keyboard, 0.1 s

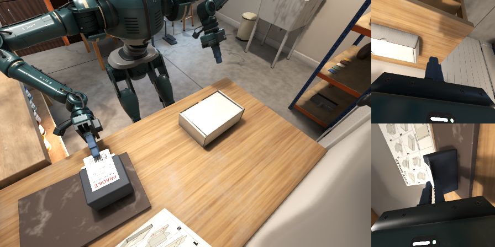R -252 517 276, 50 24 -83, -13 97 20, 8. L 177 452 734, 37 83 -41, 74 0 67, 0. Base. Camera 610, 4 78 62, 100 -5 0

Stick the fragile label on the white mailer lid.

R> x8
